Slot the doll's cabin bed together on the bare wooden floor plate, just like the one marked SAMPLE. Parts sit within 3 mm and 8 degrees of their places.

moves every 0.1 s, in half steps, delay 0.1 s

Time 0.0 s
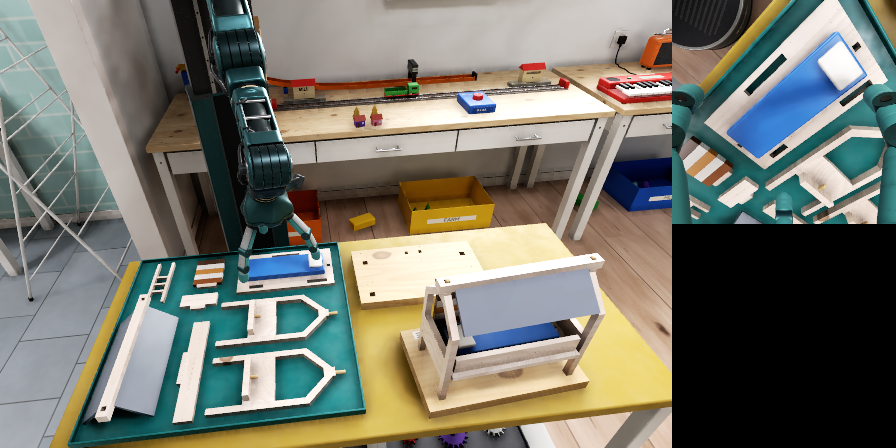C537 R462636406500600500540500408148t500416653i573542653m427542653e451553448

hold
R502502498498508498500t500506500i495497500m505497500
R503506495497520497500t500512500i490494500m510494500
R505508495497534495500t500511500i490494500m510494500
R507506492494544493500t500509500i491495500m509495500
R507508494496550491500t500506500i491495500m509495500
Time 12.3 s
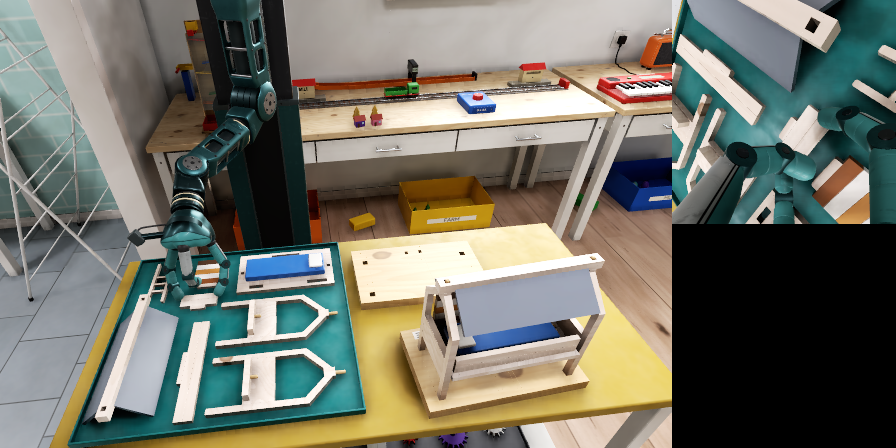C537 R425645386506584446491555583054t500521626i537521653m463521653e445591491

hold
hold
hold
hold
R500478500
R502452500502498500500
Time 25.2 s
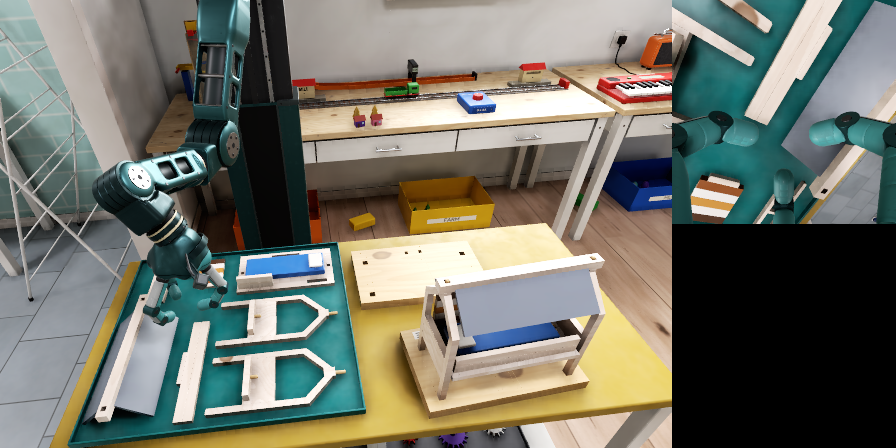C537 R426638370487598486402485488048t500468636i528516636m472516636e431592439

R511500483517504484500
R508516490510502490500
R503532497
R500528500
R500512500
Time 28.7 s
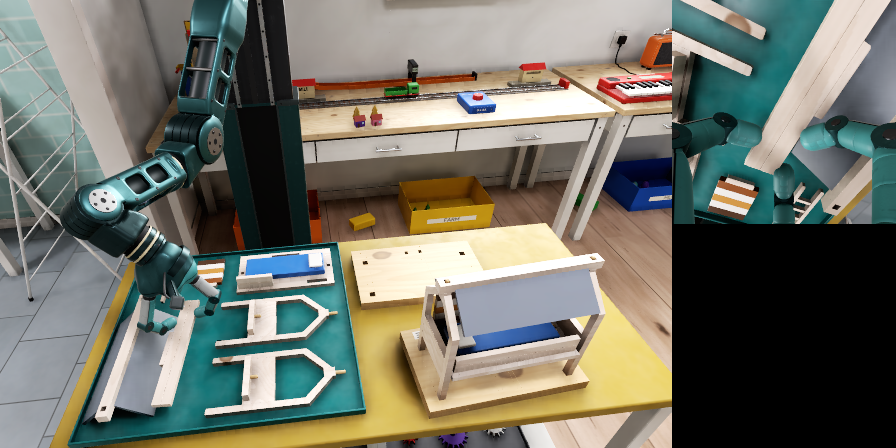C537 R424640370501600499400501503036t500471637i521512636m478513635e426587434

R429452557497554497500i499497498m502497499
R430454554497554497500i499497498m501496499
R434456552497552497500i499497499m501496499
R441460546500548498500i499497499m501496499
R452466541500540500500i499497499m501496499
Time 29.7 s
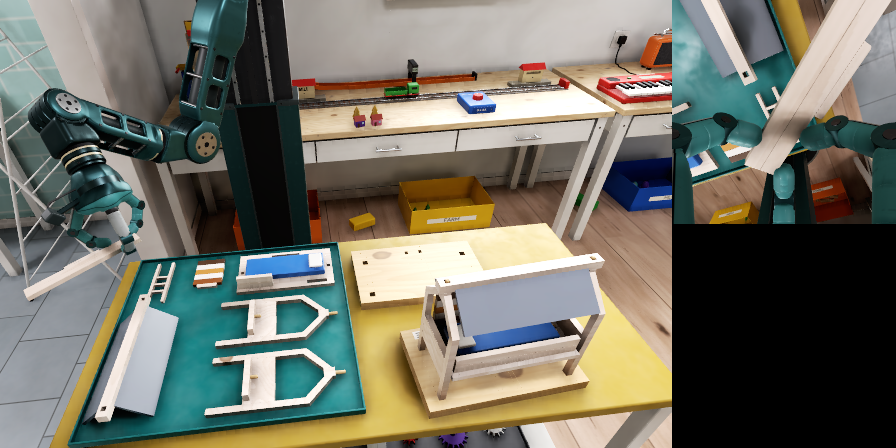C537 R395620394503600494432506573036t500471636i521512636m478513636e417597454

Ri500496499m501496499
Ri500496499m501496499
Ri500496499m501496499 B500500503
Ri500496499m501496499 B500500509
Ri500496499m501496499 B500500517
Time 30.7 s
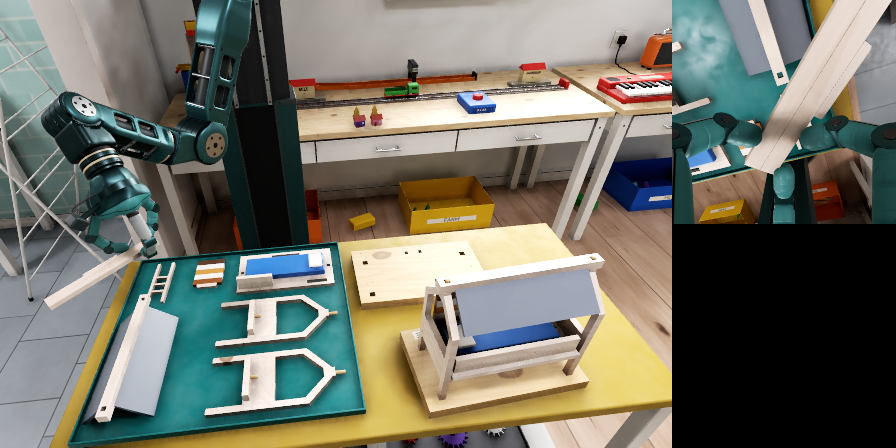C537 R406620390503600494425506566036t500471636i521512636m478513636e422597452

Ri500496499m501496499 B500500554
R502500500i500496499m501496499 B500500558
Ri500496499m501496499 B500500563
Ri500496499m501496499 B500500567
Ri500496499m501496499 B500500571
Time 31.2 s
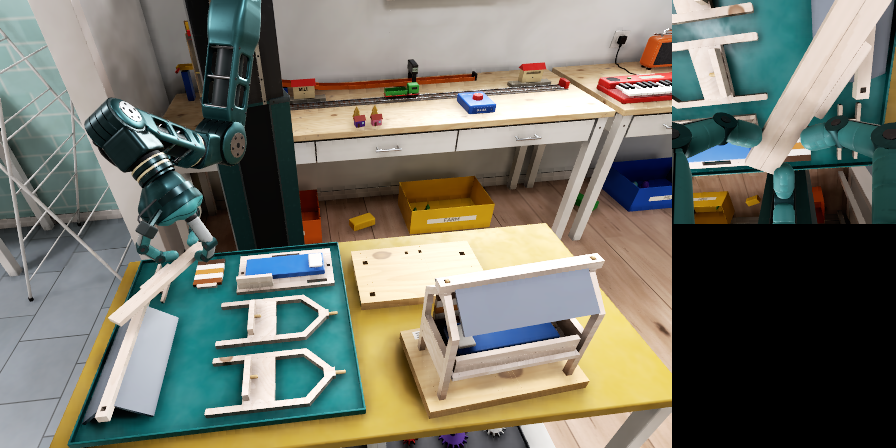C537 R432620385504600495413506549036t500471636i521512636m478512636e434597450

Ri500496499m501496499 B500500574
Ri500496499m501496499 B500500577
R502498500i500496499m501496499 B500500580
Ri500496499m501496499 B500500582
Ri500496499m501496499 B500500582
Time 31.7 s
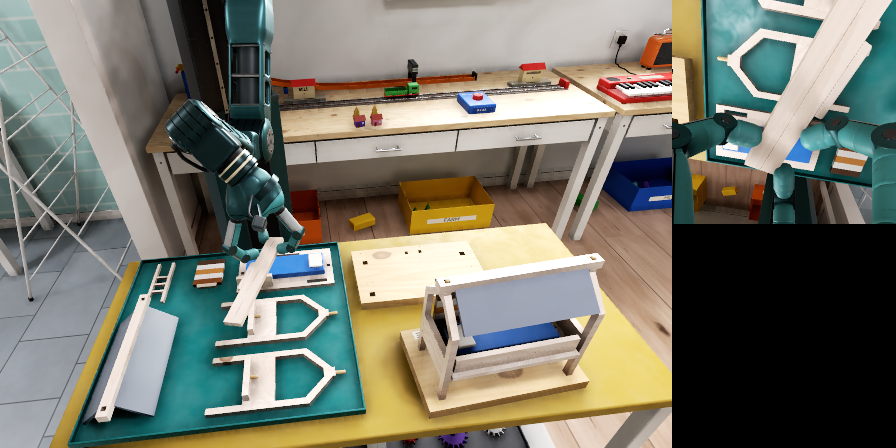C537 R467620388505600497403506522036t500471636i521512636m478512636e450597450

Ri500496499m501496499 B500500583
Ri500496499m501496498 B500500583
Ri500496499m501496498 B500500583
Ri500496499m501496499 B500500582
Ri500496499m501496499 B500500580
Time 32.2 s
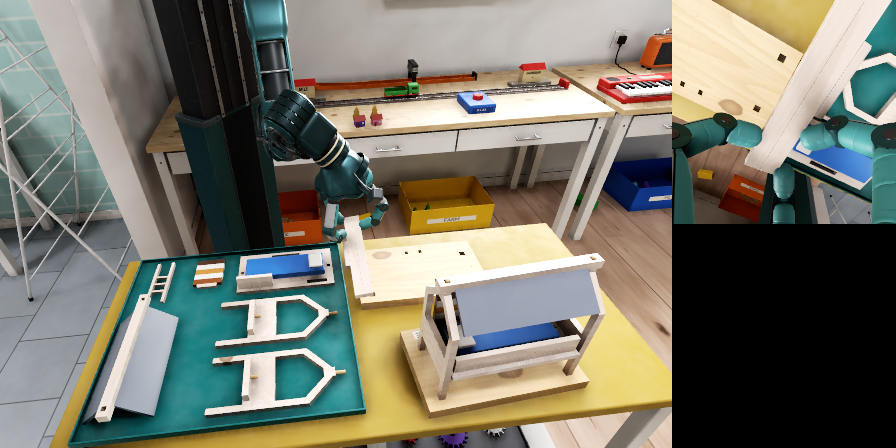C537 R502619402506600499401506490036t500471636i521512636m478512636e467597456

Ri500496499m501496499 B500500578
Ri500496499m501496499 B500500576
R498500500i500496499m501496499 B500500573
Ri500496499m501496499 B500500568
Ri500496499m501496499 B500500564
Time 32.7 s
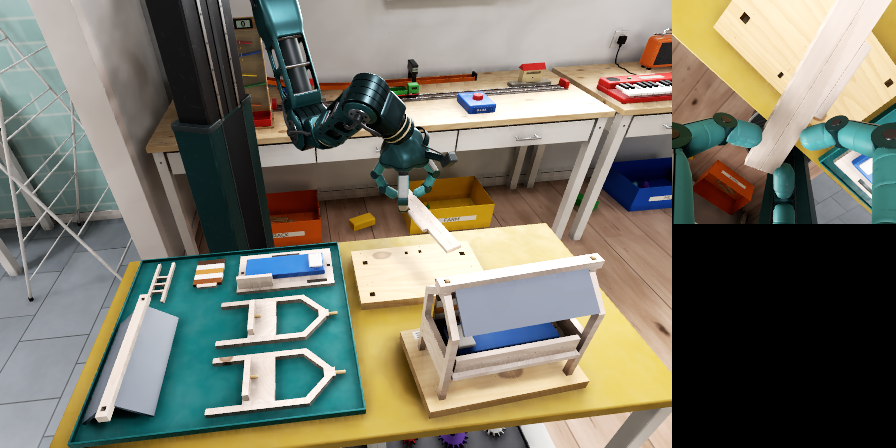C537 R530620424506600500408506461036t500471636i521512636m478512636e481597466

Ri500496499m501496499 B500500559
Ri500496499m501496499 B500500555
Ri500496499m501496499 B500500549
Ri500496499m501496499 B500500544
R500500498i500496499m501496499 B500500537
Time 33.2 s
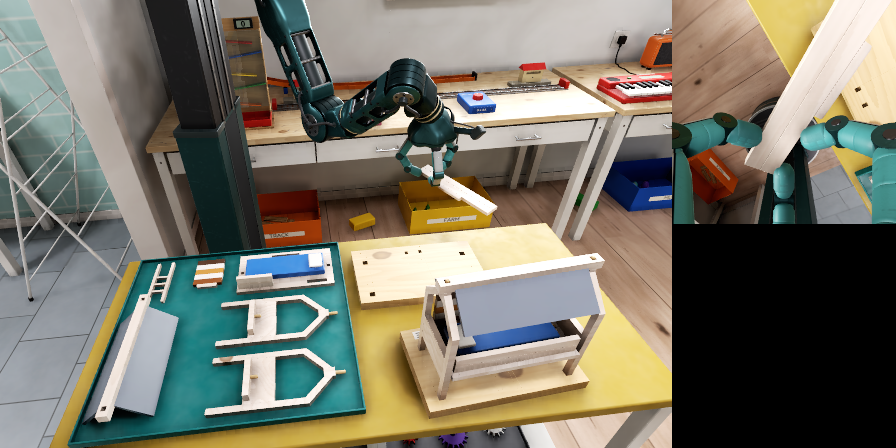C537 R546620446506600502419506442036t500471636i521512636m478512636e489597476

Ri500496499m501496499 B500500531
Ri500496499m501496499 B500500525
Ri500496499m501496498 B500500518
R500500498i500496499m501496498 B500500511
Ri500496499m501496498
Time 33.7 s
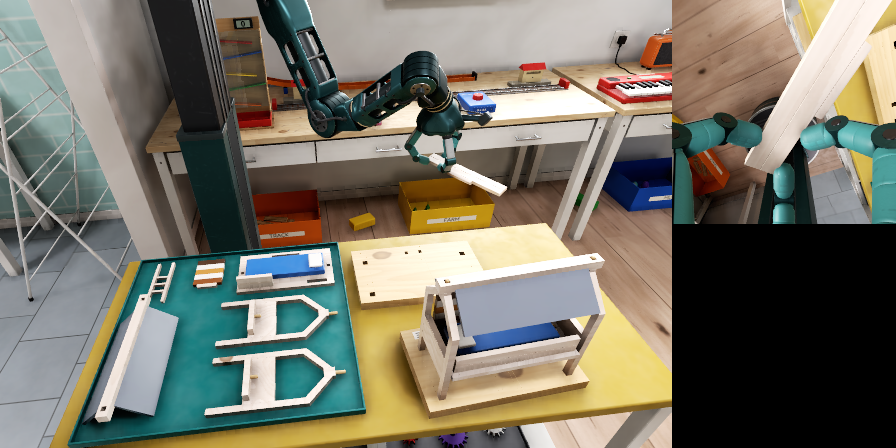C537 R552620458506600502426506433036t500471636i521512636m478512636e492597481

Ri500496499m501496499
Rt500507497i500496499m501496499
Ri500496499m501496499
Ri500496499m501496499
Ri500496499m501496499
Ri500496499m501496499
Ri500496499m501496499
Ri500496499m501496499
Ri500496499m501496499
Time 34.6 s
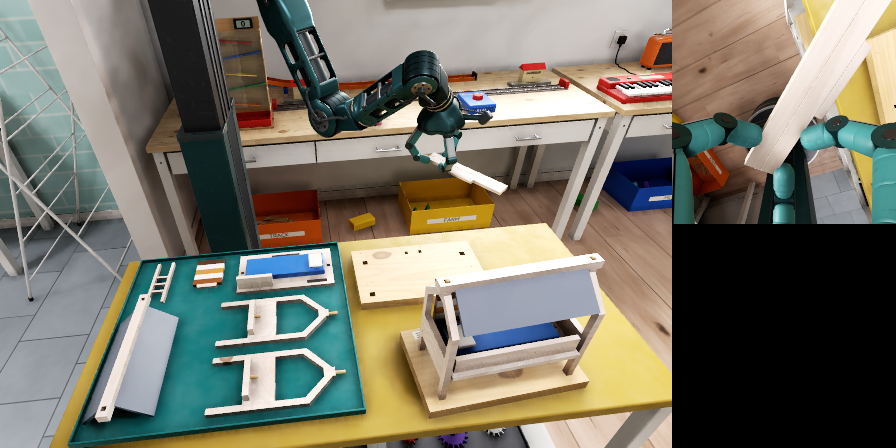C537 R552620459506600502426506433036t500471636i521512636m478513636e492597482

R500500498t500507496i500496499m501496499
R504510483500506500500i500496499m501496499
R508520463498516502500i500496499m501496498
R513528448498522502500i500496499m501496499
R515534437498524502500i500496499m501496499
R516540425499530504500i500496499m501496499
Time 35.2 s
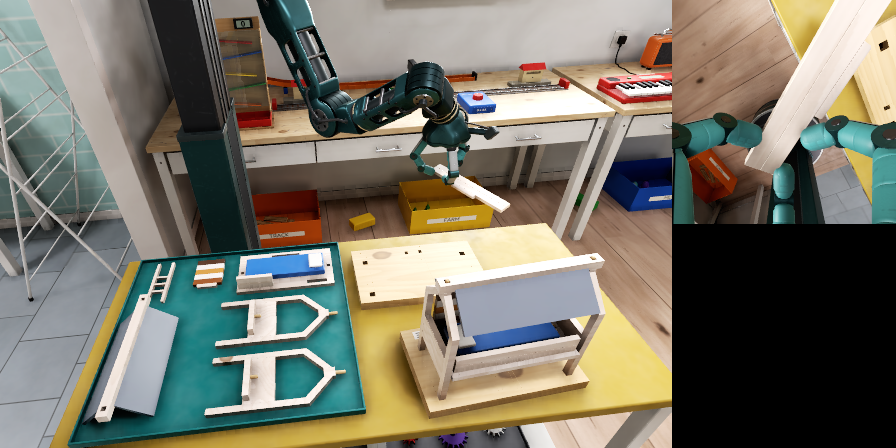C537 R554625450504600502418504442036t500471636i521512636m478513636e492596479

R519542420497532505500i500496499m501496499
R518542424497530505500i500496499m501496499
R516540433498528502500i500496499m501496499
R512538450498520500500i500496499m501496499
R508538470498512500500i500496499m501496499
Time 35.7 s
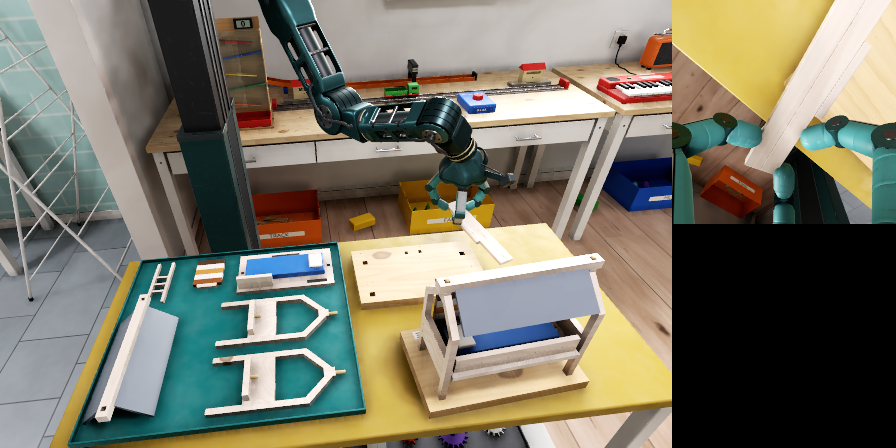C537 R558636430500600501406500467036t500471636i521512636m478513636e496590471

R505540485498506500500i500496499m501496499
R501536496i500496499m501496499
R500522500i500496499m501496499
Ri500496499m501496499
R500500500i500496499m501496499
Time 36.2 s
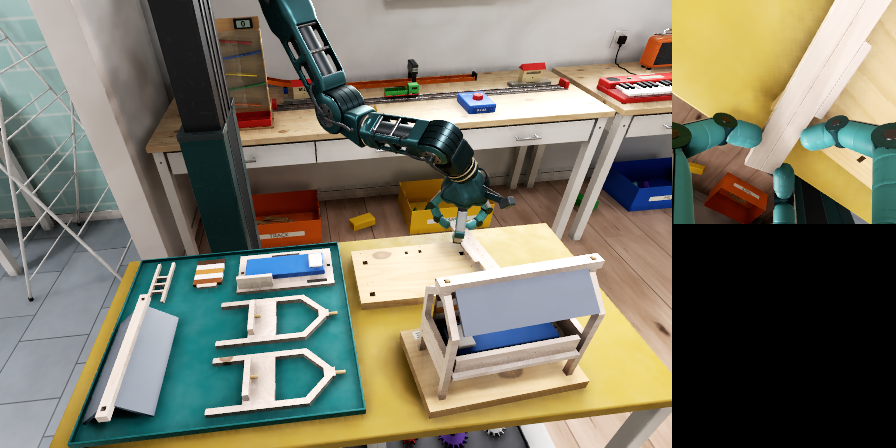C537 R559645427499600500405499470036t500471636i521512636m478513636e497589469

Ri500496499m501496499
Ri500496499m501496499
R500510502500502500500i500496499m501496499
R498522502500504500500i500496499m501496499
R498524502i500496499m501496499
R500520500i500496499m501496498
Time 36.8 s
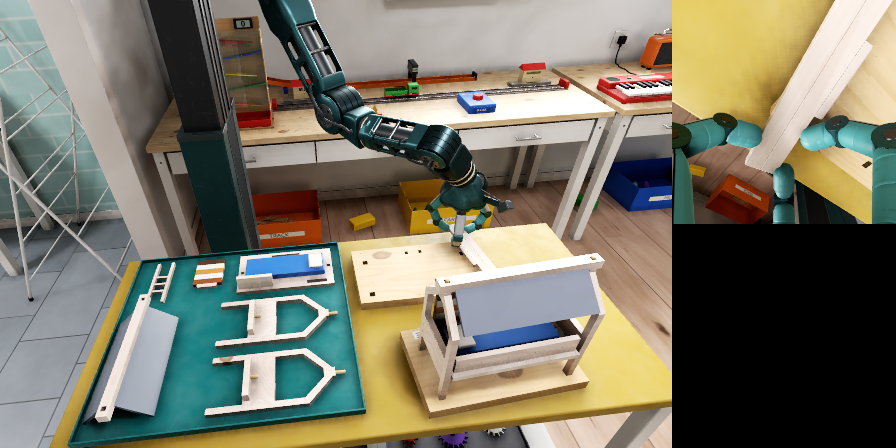C537 R559648427500600500404500472036t500471636i521512636m478513636e496589470

R500514502i500496499m501496498
Ri501496500m501496498
Ri501496500m501496499
Ri500496500m501496499
R502500500500500500500i500496500m501496499
Ri500496500m501496499
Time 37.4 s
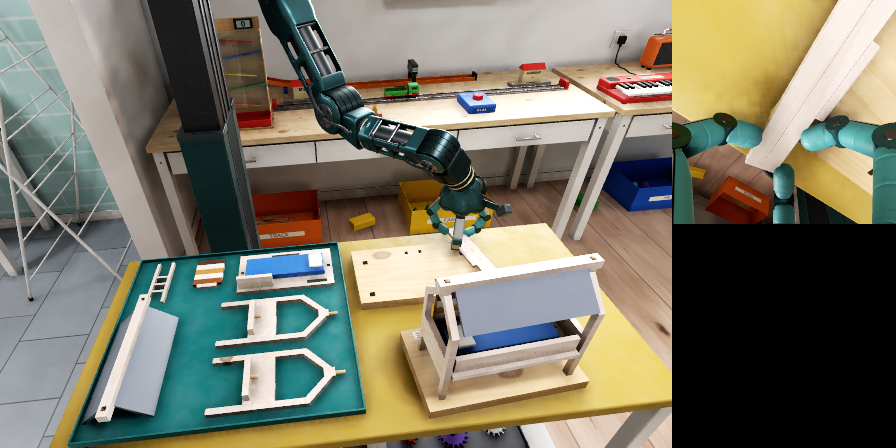C537 R559649427500600499404500472036t500471636i521512635m478513635e496589470

Ri500496500m501496499
Ri500496500m501496499
R500500500i500496500m501496499
Ri500496500m501496499
Ri500496499m501496498
Ri500496499m501496498
Ri500496499m501496498
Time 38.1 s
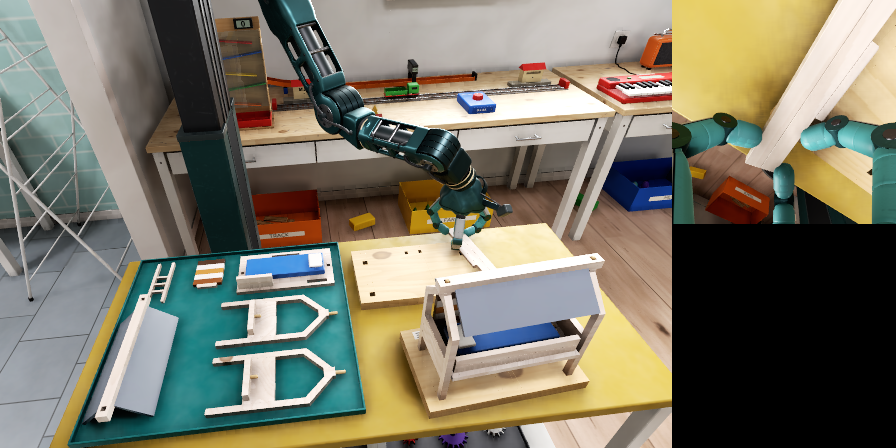C537 R559649427500600499404500472036t500471636i521512636m478513636e496590470

Rt500503499i500498500m501498500
Rt500500501i500500501m500500501
Rt500499500i501501500m499501500
Rt500498500i502501500m498501500
Rt500498499i503502500m497502500
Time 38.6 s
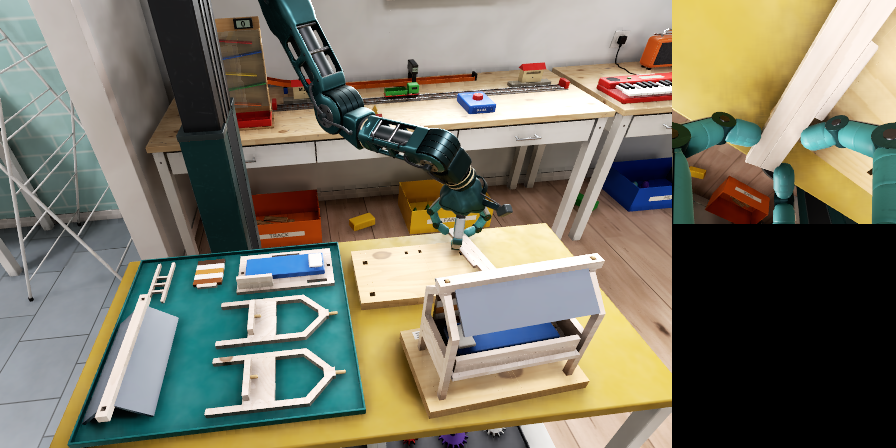C537 R559649427500600499404500472037t500470637i522512636m478513636e496590470

Rt500497499i503502500m497502500
Rt500497502i505503502m495503502
Rt500499502i505503502
hold
hold
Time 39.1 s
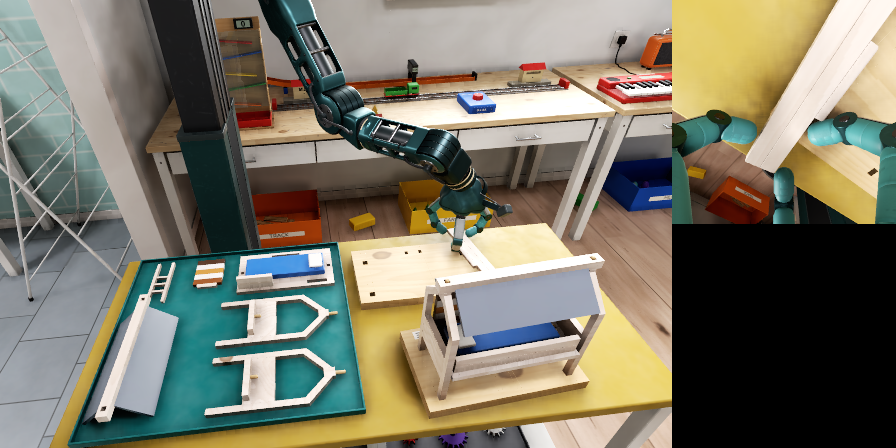C537 R559649427500600499404500472048t500466638i528516637m472516638e496590470

hold
hold
R498484500
R498468500
R498458500
R498458500
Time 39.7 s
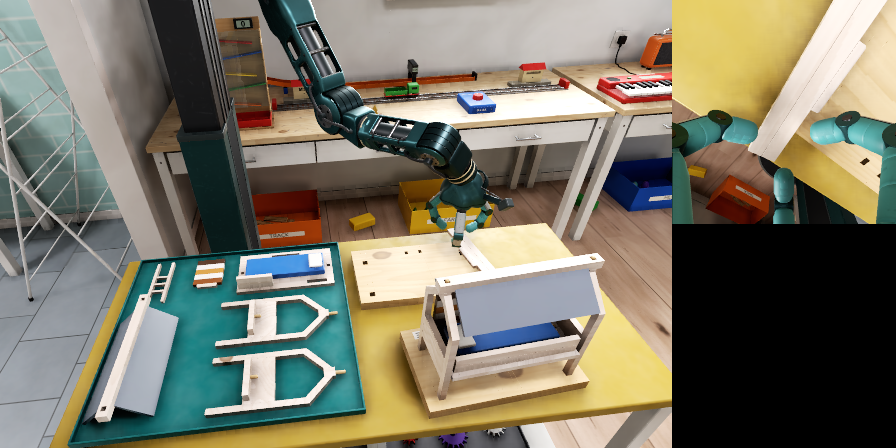C537 R559645427500600499404500472049t500467638i529517638m472516638e496590470

R500472500
hold
hold
hold
Rt500514502i493496503m507496503
Rt500513503
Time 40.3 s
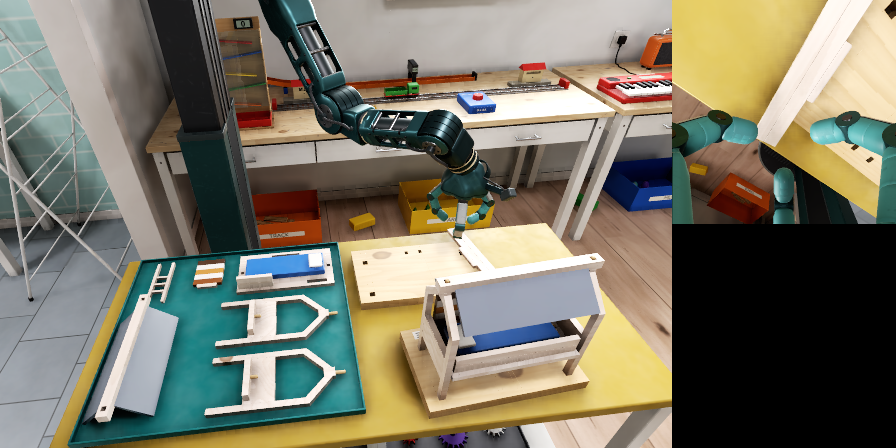C537 R559640427500600499404500472049t500467638i529517638m472516638e496589470

Rt500513503i493496503m507496503
Rt500510502i493496503m507496503
Ri493496502m507496502
Rt500504501i493496502m507496502
Ri494496502m505497502
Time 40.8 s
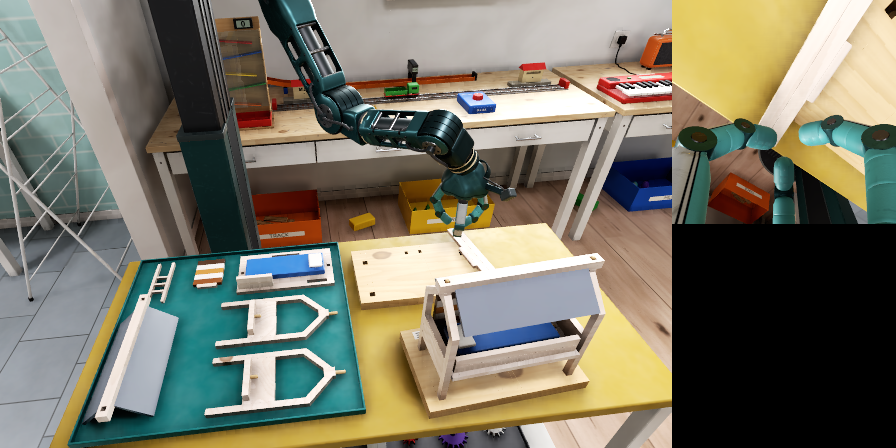C537 R559640427500600499404500472022t500485642i519511643m481511643e496589470

Rt500499501i497498503m502499503
Ri500500504m500500504
Rt500499502i502501504m498501504
Rt500499502i503502504m497502504
Rt500498503i504502504m496502504
R500496500t500497504i504502504m496502504
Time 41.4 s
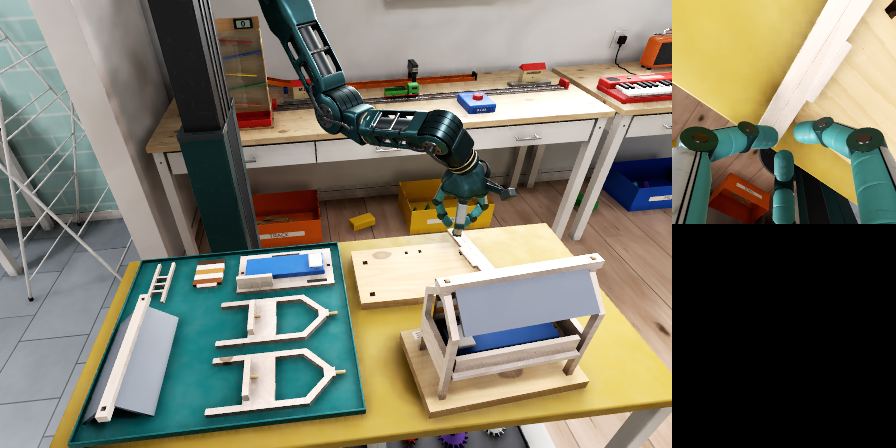C537 R559640427500600499404500472020t500485645i517510649m483510649e496589470

R500484500t500496504
R500472500t500495504
R500466500t500495504
R500468500t500496503
R500482500
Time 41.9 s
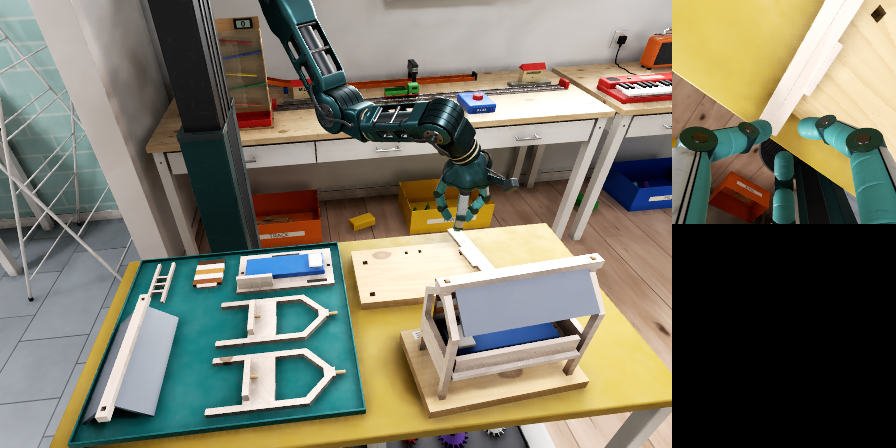C537 R559634427500600499404500472030t500478651i520512653m479512653e497589469

hold
R500500500
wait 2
B506500500
B517500500
B529500500
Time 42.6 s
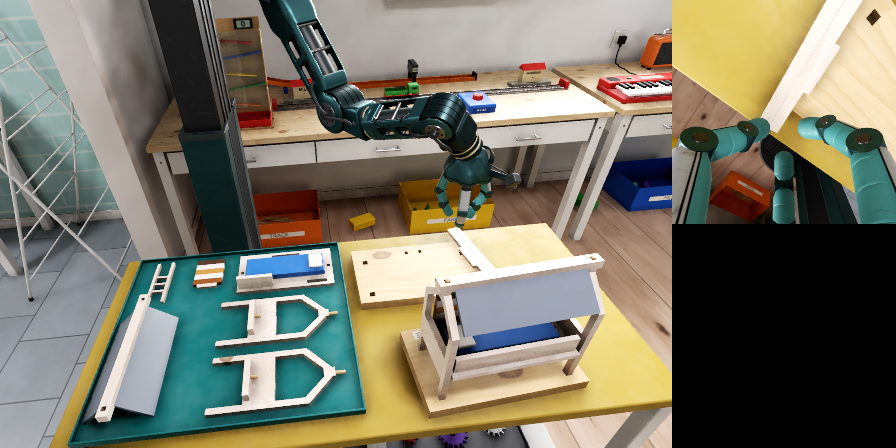C537 R560632427500600499404500472030t500477652i520512653m479512653e498589469

B539500500
R511504502500500502500 B548500500
B556500500
B561500500
B564500500
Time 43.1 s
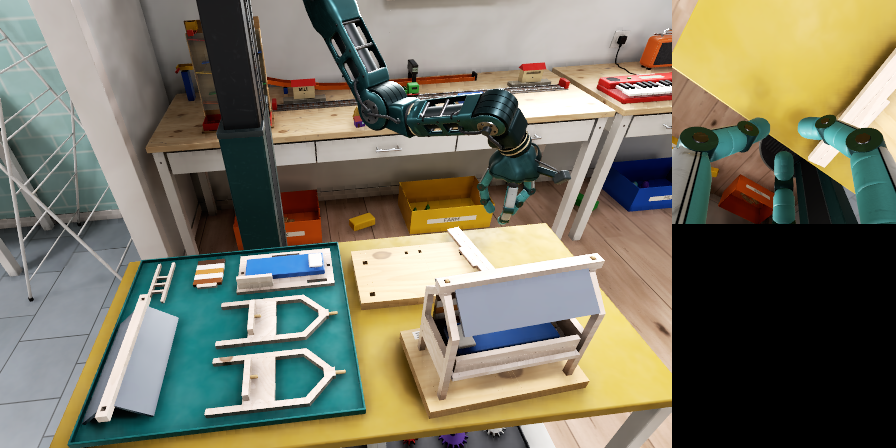C537 R586632429500600500404500472030t500477652i520512653m479512653e521588471

B563500500
B562500500
B559500500
B553500500
B545500500
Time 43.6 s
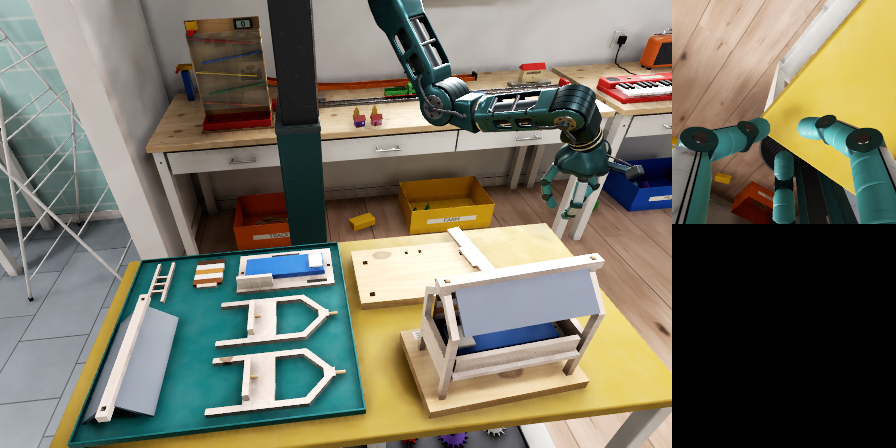C537 R620633432499600500404499472030t500477652i520512653m479512653e555588474

B535500500
B524500500
B513500500
hold
hold
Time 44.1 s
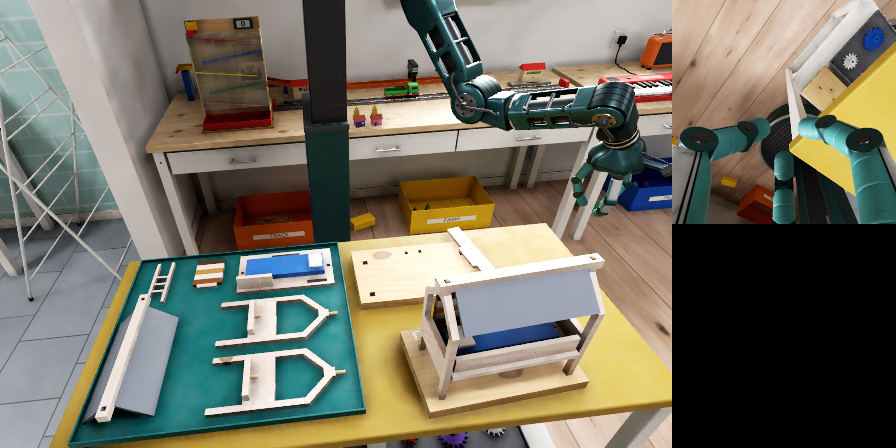C537 R635633434499600500404499472030t500477652i520512653m479512653e573588475

hold
hold
hold
R482502492498500511500
R457504483494500520500
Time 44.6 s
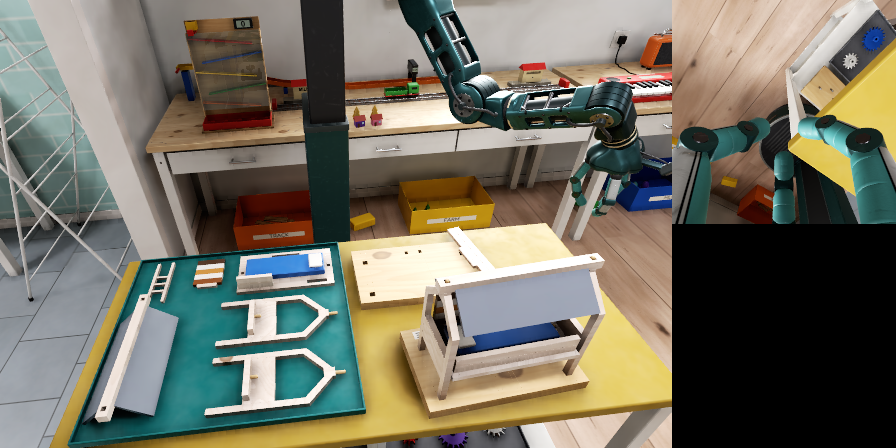C537 R633633433499600500404499472030t500476652i520512653m479512653e572588475

R439504475492500526500
R428506469489500533500
R416506465488500539500
R410508463487498542500
R407510461487498544500
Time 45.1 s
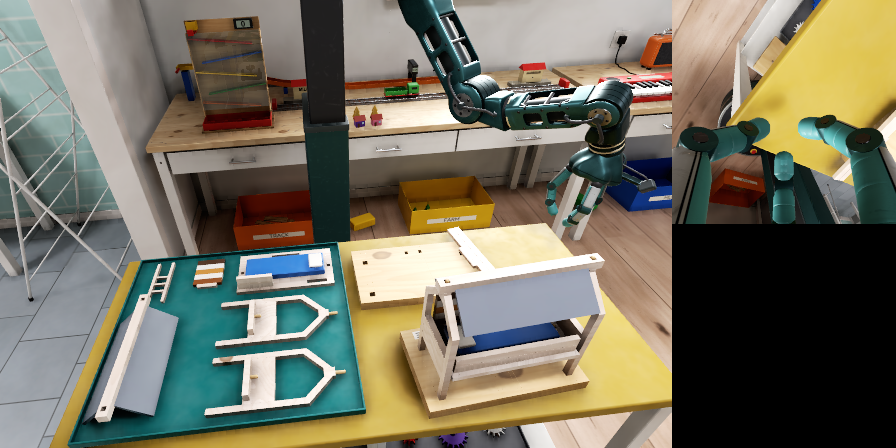C537 R613634425469595491409467473030t500477652i520512653m479512653e572588474

R405510462487500544500
R405510460485500544500
R407510461485500544500
R416510465488498539500
R426510469489498535500
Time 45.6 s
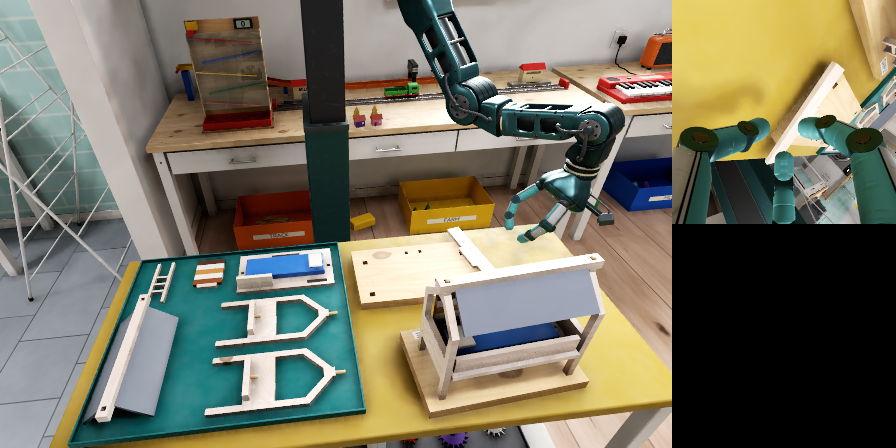C537 R586636414434573480431431479030t500477652i520512653m479512653e570588473

R441516476490500529500
R457524483494500520500
R477532491496500511500
R493534497
R500522500
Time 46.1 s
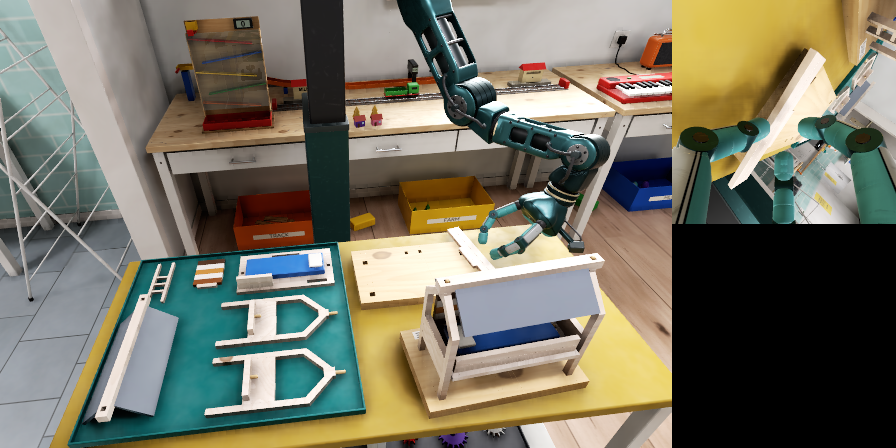C537 R573642409421557477446418484030t500477652i520512653m479512653e569588472

hold
hold
hold
R491508496
R480514494502500498500
R474510493
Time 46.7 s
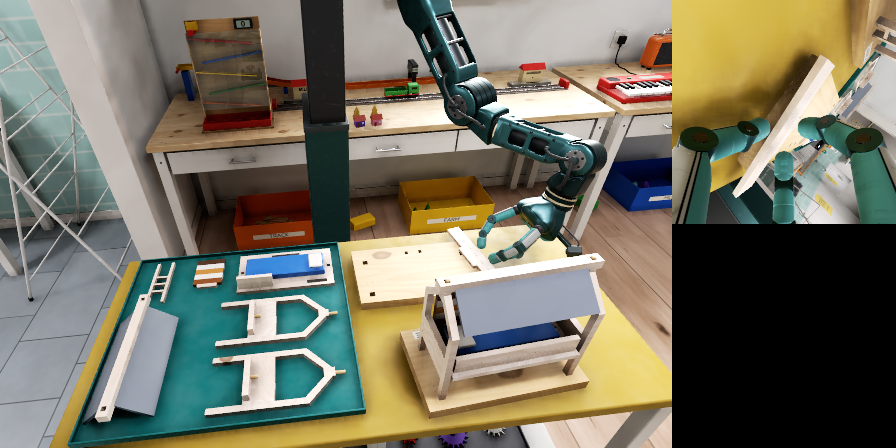C537 R573645409421557476445418484030t500477652i520512653m479512653e568588471

R476504493
R485500495
hold
hold
hold
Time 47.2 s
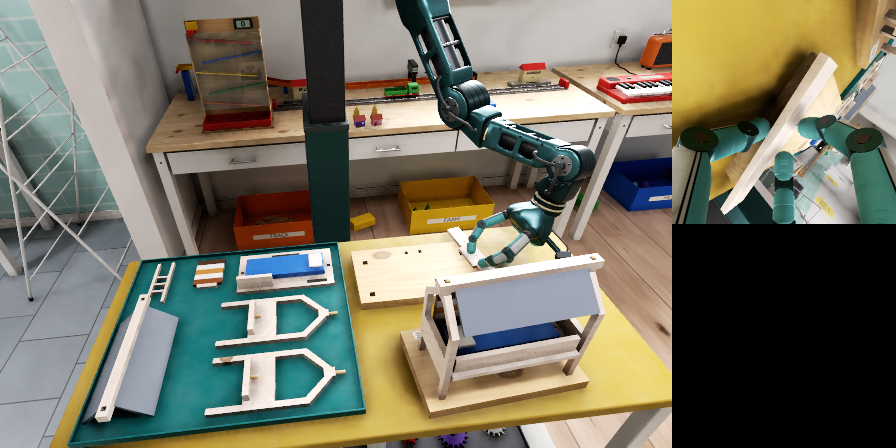C537 R568646408422558477445419483030t500477652i520512653m479512653e565589471

hold
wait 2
Rt500504501i497498501m503498501
hold
Rt500504501
Rt500504500i497498500m503498500
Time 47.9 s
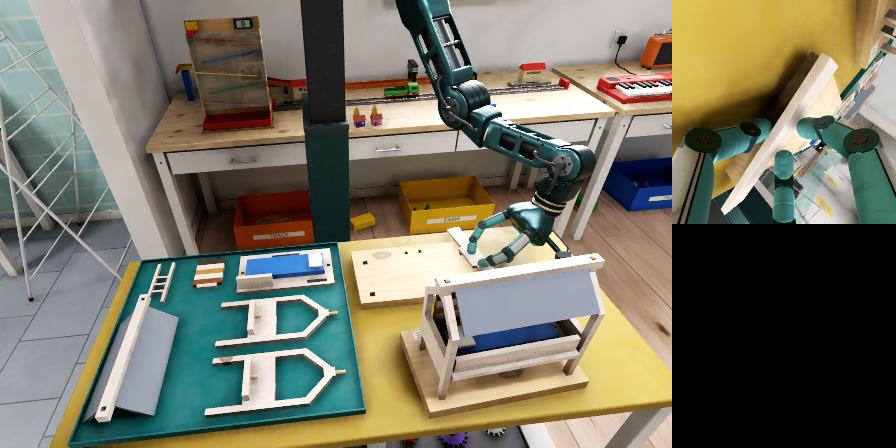C537 R568646408422558477445418483026t500479653i519511654m481511654e566589471

Rt500505500i497498500
Rt500505500m503498500
Rt500505500i497498500
Rt500505500i497498500m503498500
Rt500506499m503498500
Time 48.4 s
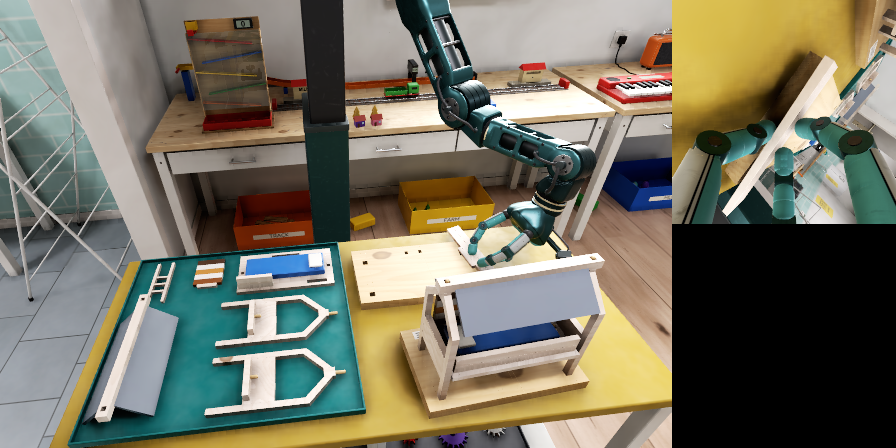C537 R568646408422558477445418483021t500483655i518510655m483510655e566589471

Rt500508497i497498500
Rt500511495m503498500
hold
Rt500511495i498499499
R496500501t500511494m502499499
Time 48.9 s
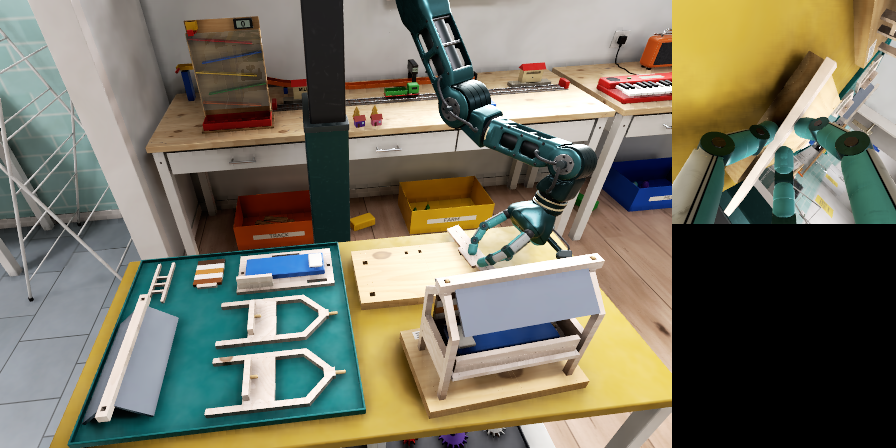C537 R568645408422558477445418483019t500485654i517510656m483510656e566589471

R496496499t500512494
R496494499
R496492499
R496492501t500508497
R498492500
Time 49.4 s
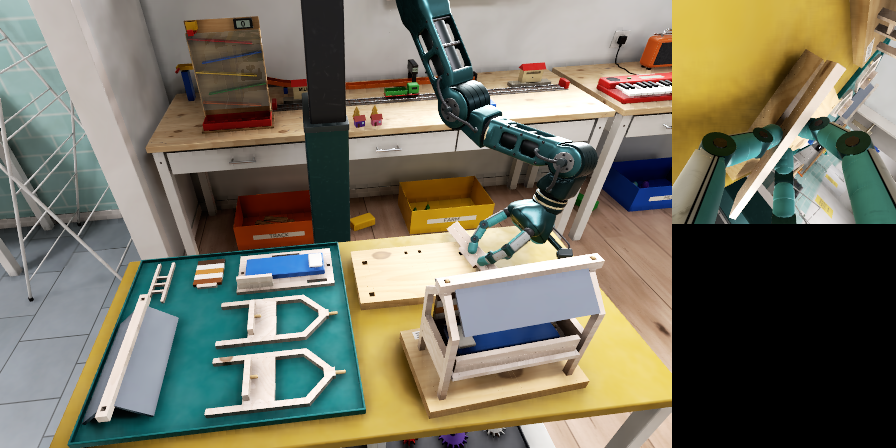C537 R568644408422558477445418483017t500490652i518510656m483510656e565590472

R500492500
R502492500
R500490500
R500486500
R500484502
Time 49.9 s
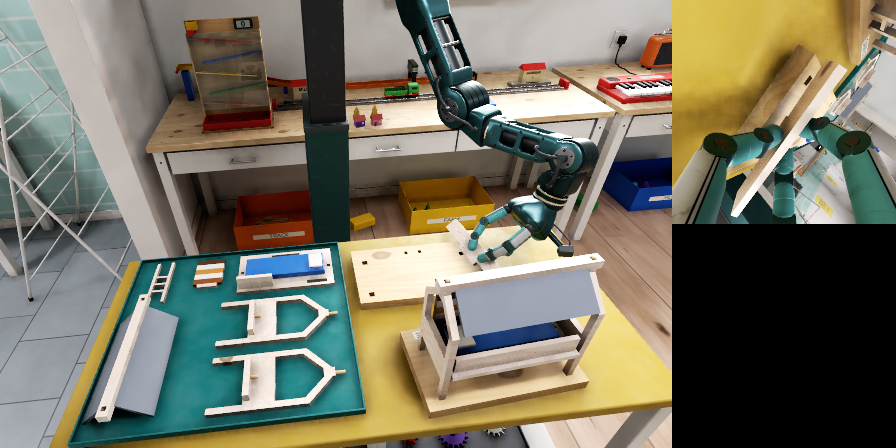C537 R568642407422558477445418483017t500490652i518510656m482510656e565590472

R500480502
R500474500
R500472500
R500480500
hold
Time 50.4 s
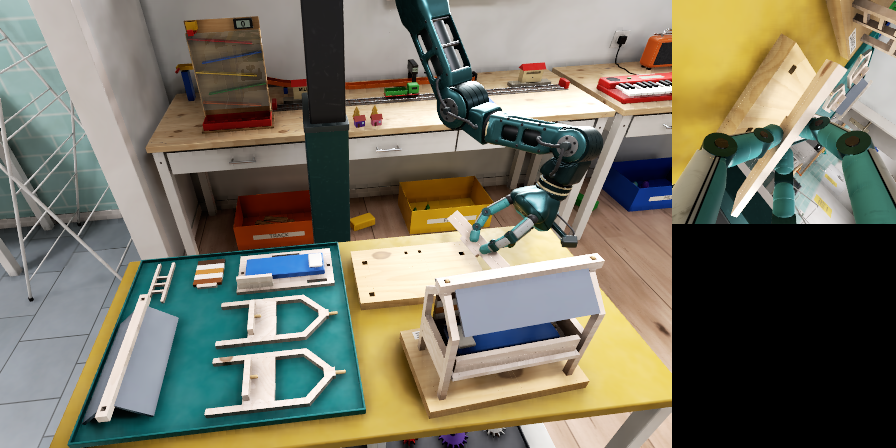C537 R568636408422558477445419483017t500490652i518510656m482510656e565590472

hold
hold
R513496513498502490500
R527492531497506478500
R537490547497508470500
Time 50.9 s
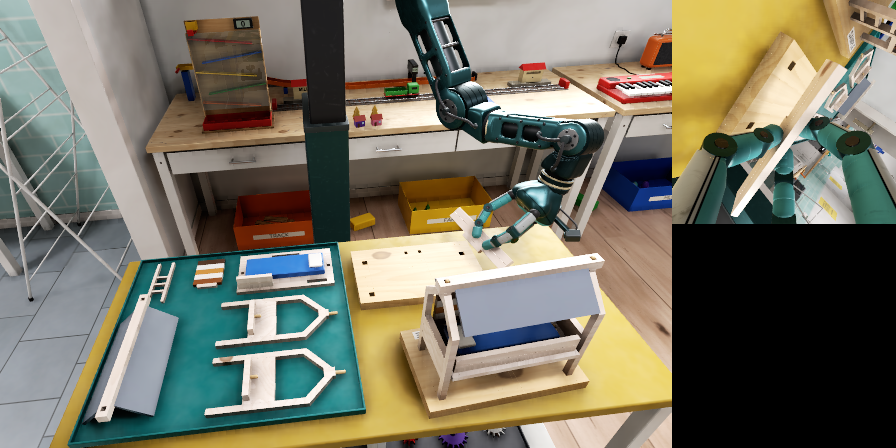C537 R570634410425562477440421485017t500490652i518510656m482510656e565591473

R544488558498510466500
R548486569500510461500
R552486579503510456500
R550486587507508456500
R547486590509506457500
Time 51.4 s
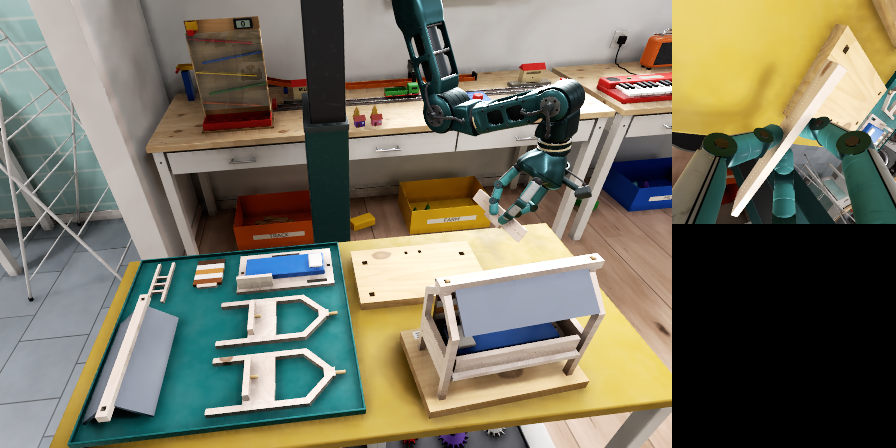C537 R584631428451585482415449491017t500490652i518510656m482510656e560597483

R545486590509506459500
R542488589512506461500
R536488590512504462500
R530490590513502464500
R522492581514500470500
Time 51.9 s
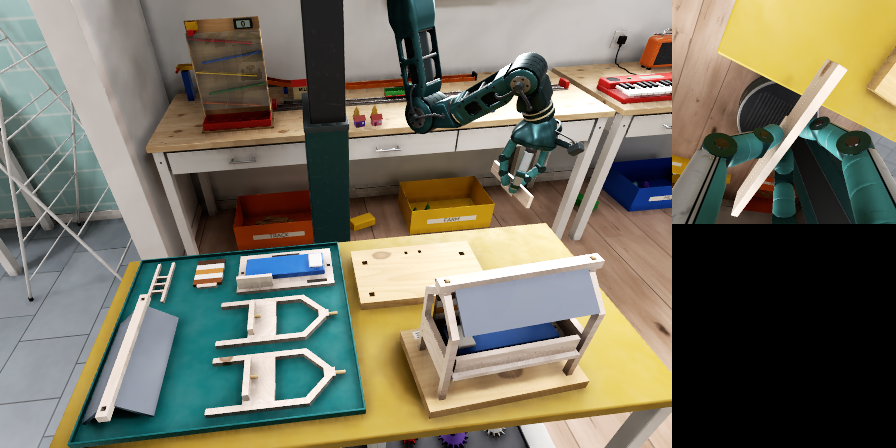C537 R597628453485599492401485492017t500490652i518510656m482510656e551604496

R516492570513498475500
R511494559510498479500
R506496548509498486500
R504498526507498492500
R502500508
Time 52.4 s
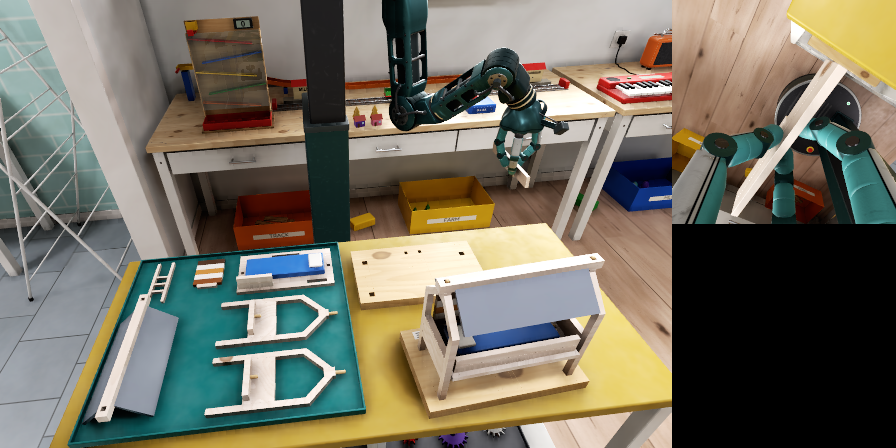C537 R601626470505600501401505490017t500490652i518510656m482510656e542606507

R500500500
hold
B499500500
B490500500
B476500500
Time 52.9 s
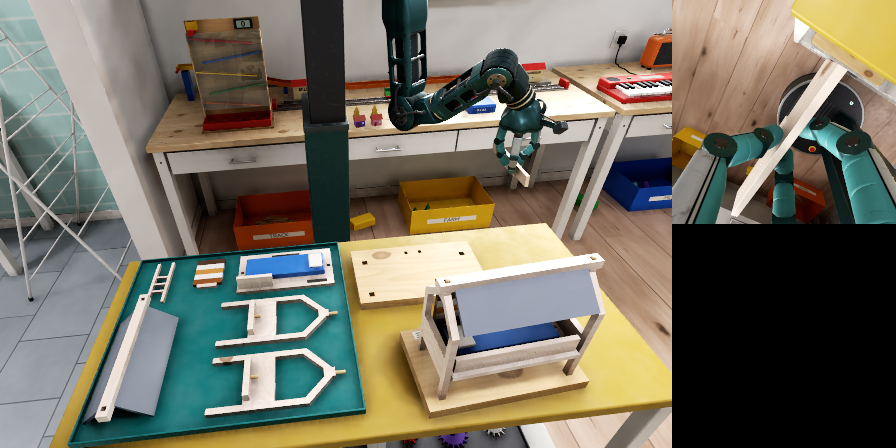C537 R601626471506600502401506490017t500490652i518510656m482510656e542606507

B465500500
B464500500
B474500500
hold
B500500496
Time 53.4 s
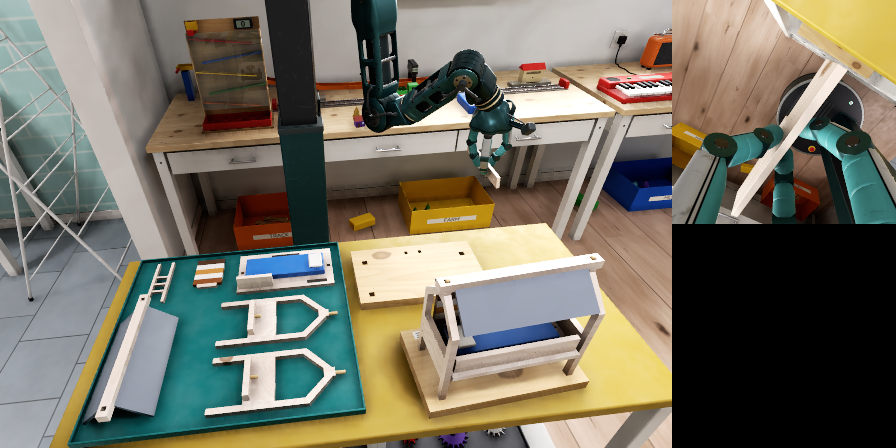C537 R583625469507600502401507490017t500490652i518510656m482510656e526606506

B502500489
B501500481
B500500475
B500500469
B500500462
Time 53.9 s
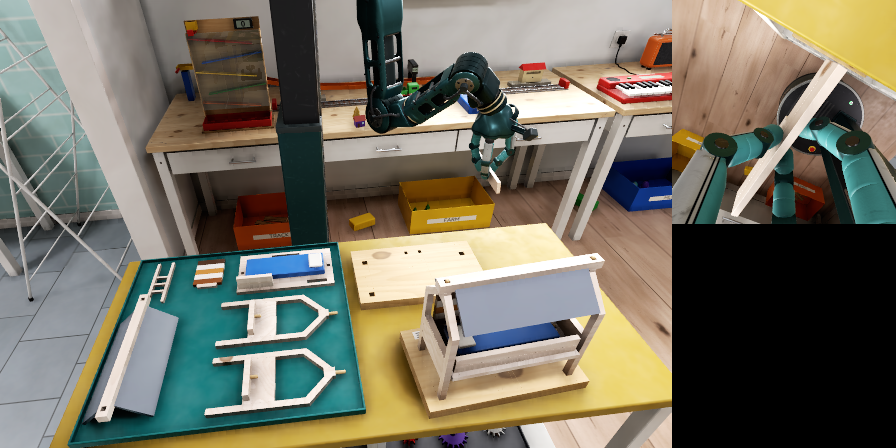C537 R583626464506600501400506496017t500490652i518510656m482510656e526606505

R504502499 B500500456
B500500451
B500500446
B500500440
B500500435
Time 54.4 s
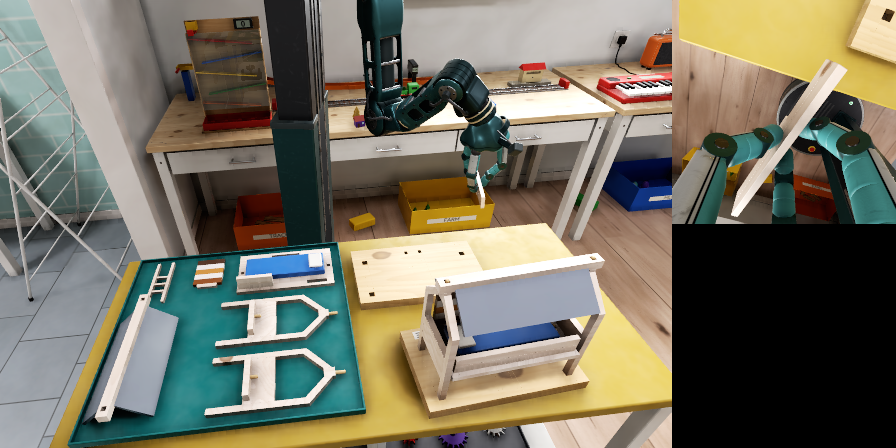C537 R573626449506600500401506514017t500490652i518510656m482510656e525606500

B500500431
B500500429
B500500425
B500500422
B500500420
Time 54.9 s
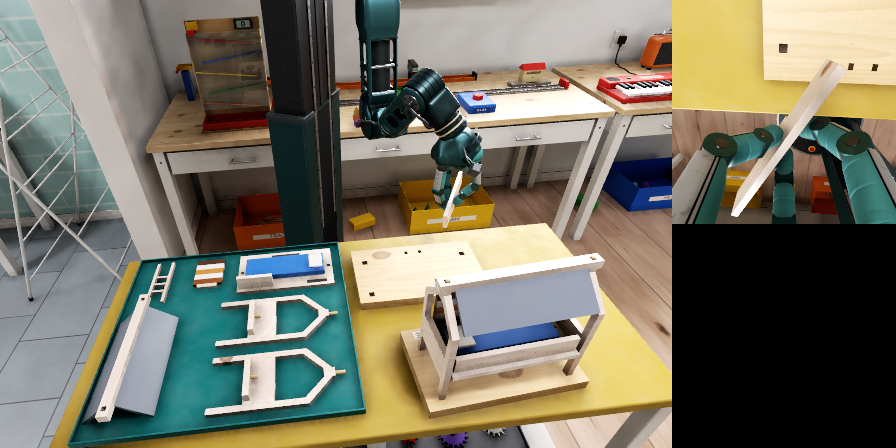C537 R553626432506600499409506541017t500490652i518510656m482510656e521606494

B500500418
R498500500 B500500417
B500500416
R500500500 B500500417
B500500417
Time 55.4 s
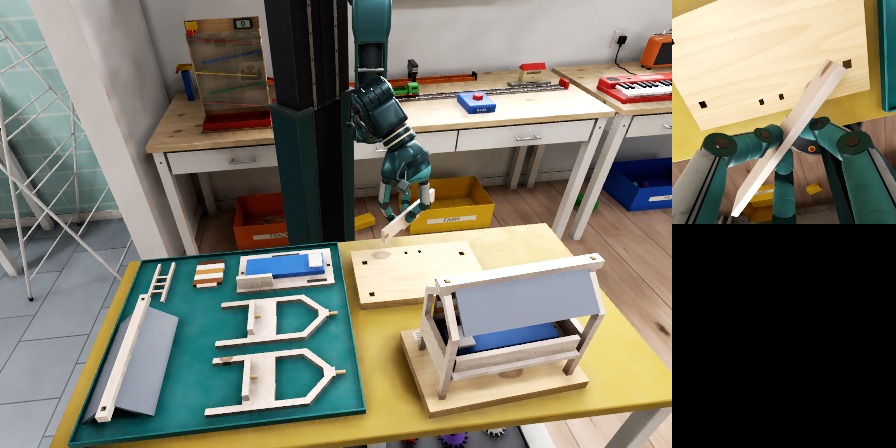C537 R526626419505600497426506567017t500490652i518510656m482510656e515606488

B500500418
B500500420
B500500424
B500500427
B500500429
